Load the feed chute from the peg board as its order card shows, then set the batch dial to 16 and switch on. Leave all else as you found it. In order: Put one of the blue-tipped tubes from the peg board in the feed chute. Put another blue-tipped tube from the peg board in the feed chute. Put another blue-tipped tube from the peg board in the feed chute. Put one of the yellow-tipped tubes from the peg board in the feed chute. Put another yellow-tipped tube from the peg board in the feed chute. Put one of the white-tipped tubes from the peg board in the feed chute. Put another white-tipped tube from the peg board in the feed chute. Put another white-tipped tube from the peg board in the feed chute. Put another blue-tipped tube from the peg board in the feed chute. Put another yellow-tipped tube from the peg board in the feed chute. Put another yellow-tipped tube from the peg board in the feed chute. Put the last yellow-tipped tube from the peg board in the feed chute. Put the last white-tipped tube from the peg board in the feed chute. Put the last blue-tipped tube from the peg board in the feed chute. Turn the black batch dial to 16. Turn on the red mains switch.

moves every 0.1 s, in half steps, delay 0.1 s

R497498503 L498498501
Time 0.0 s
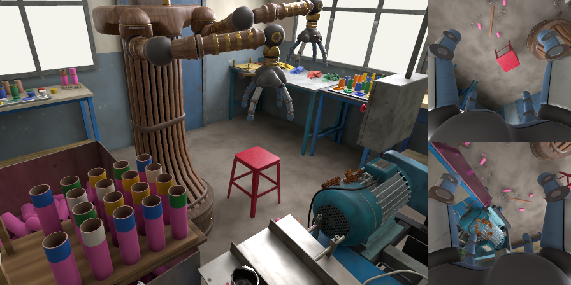C527 R553601522500600500566500575195t500390679i609500679m500609679r391500679e449543522 L629579657500600500434500425196t500610679i610500679m500390679r390500679e532521619

Ri503500499r497500499
R500498502i513500494r487500494
Ri523500489r477500489 L499500504
Ri526500486r474500486
Ri522500486r478500486
Ri515500488r485500488
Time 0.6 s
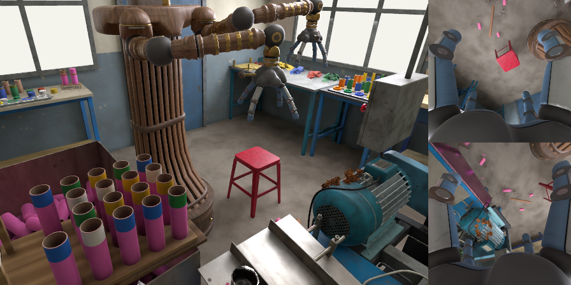C527 R553601522500600500566500575195t500390679i634500667m500609679r366500667e449543522 L629579657500600500434500425196t500610679i610500679m500390679r390500679e532521619

Ri509500492r491500492
hold
Rt500501500 Li499500500m500501500r501500500
R485496500498506501500t500506500m500494500 L502510492495500497500t500494500i494500500m500506500r506500500
R467492500496512501500t500511500m500489500 L505528479489502493500t500488500i488500500m500512500r512500500
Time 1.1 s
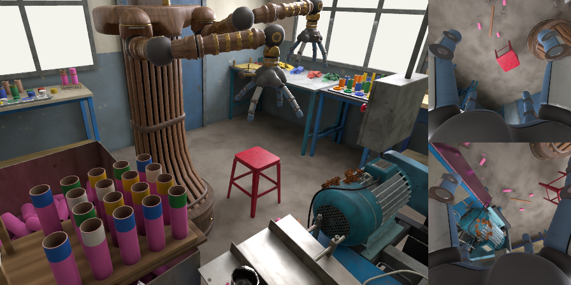C527 R553601522500600500566500575195t500391679i645500658m500609679r355500658e449543522 L629579656500600500434500425196t500610679i609500679m500391679r391500679e532521619

R445486496491520502500t500511500m500489500 L510548461483504487500t500489500i488500500m500512500r512500500
R426482491489530503500t500509500m500489500 L513564448474506481500t500491500i489500500m500511500r511500500e486514488
R416478491489534503500t500506500m500489500 L515572440471506478500t500494500i489500500m500511500r511500500e479516484
R413476492488534505500t500505500m500489500 L514574438469506476500t500495500i489500500m500511500r511500500e481520485
R413476492486536505500t500505500m500489500e443470489 L511574441469506476500t500495500i489500500m500511500r511500500e483522485
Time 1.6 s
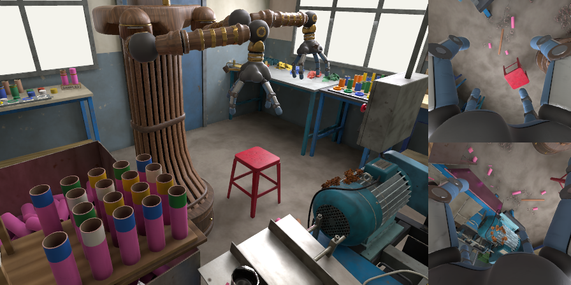C527 R535597520497600491583508556166t500406679i645500657m500591679r355500657e436539517 L633595642514597479430494429165t500594679i591500679m500409679r409500679e528524616

R413476494487536503500t500507500m500489500e439448495 L508572444469506476500t500493500i489500500m500511500r511500500
R411476494487534503500t500508500m500489500e434430502 L503568447469506476500t500492500i489500500m500511500r511500500
R410474496485534500500t500508500m500489500e435446502 L496564450469504476500t500491500i489500500m500512500r512500500
R410472496485536500500t500508500m500489500e437462503 L491562456470504474500t500491500i488500500m500512500r512500500
R410470496485534500500t500508500m500489500e439466505 L484560459470504474500t500491500i488500500m500512500r512500500
